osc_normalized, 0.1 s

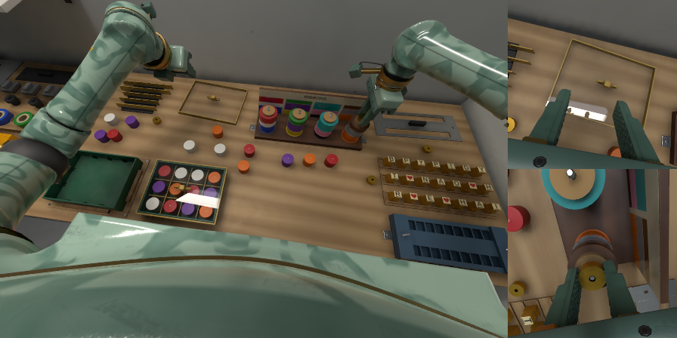R 550 -253 110, -1 1 -100, 100 5 0, 25. L 575 273 181, 57 -1 -82, 0 -100 1, 47. Base. Camera 122 9 568, 43 6 -90, 14 -99 0

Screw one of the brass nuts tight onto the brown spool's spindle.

[0.000, 0.000, 0.000, -0.002, 0.001, -0.005, 0.70, 0.000, 0.000, 0.000, 0.000, 0.000, 0.000, 0.15, 0.000, 0.000, 0.000]
